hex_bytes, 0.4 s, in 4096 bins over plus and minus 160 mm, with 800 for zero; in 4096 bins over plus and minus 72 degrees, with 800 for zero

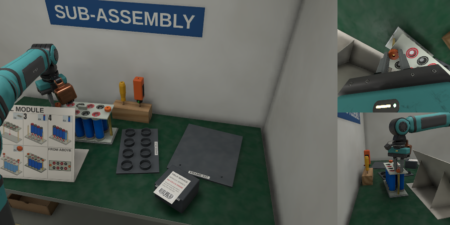R -470 623 931, -1 100 0, 74 1 67, 25. Camera 1587, 1 58 82, 100 -2 0

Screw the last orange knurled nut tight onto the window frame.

8017FF7FB8057FE7FFA22
